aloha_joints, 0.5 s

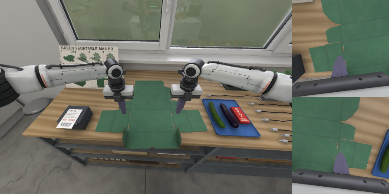R joints 85 36 -93 87 87 -83 52, 510 -177 72, -1 2 -100, 1 -100 -2, 0. L joints 89 27 -100 85 91 -79 58, 508 119 71, 0 -2 -100, 0 -100 2, 0. Torso joints 326. Base. Head 0 45. Camera 151 0 538, 71 0 -71, 0 -100 0
[1.555, 0.466, -1.745, 1.479, 1.584, -1.377, 1.015, 0.00, 1.481, 0.621, -1.630, 1.524, 1.520, -1.445, 0.901, 0.00, 0.326, 0.000, 0.000, 0.000, -0.001, 0.787]

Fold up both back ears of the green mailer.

[1.467, 0.407, -1.736, 1.014, 1.607, -1.331, 0.613, 0.00, 1.419, 0.513, -1.632, 1.005, 1.545, -1.375, 0.491, 0.00, 0.328, 0.000, 0.000, 0.000, 0.001, 0.787]
